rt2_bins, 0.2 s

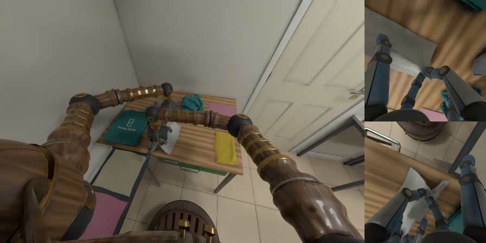R 512 241 870, 0 0 -100, 39 92 0, 2, tips 0 -9 179, 124 0 174, -1 12 179, -116 0 176. L 727 231 870, 0 0 -100, 39 92 0, 2, tips 0 10 179, 123 0 175, 0 -11 179, -122 0 175. Base. Head 11 49. Camera 115 18 1593, 64 12 -76, 18 -98 0

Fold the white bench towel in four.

0 128 128 146 128 128 128 255 128 128 128 128 128 128 128 128 128 128 128 128 128 128 146 128 128 128 255 128 128 128 128 128 128 128 128 128 128 128 128 128 128 128 128 128
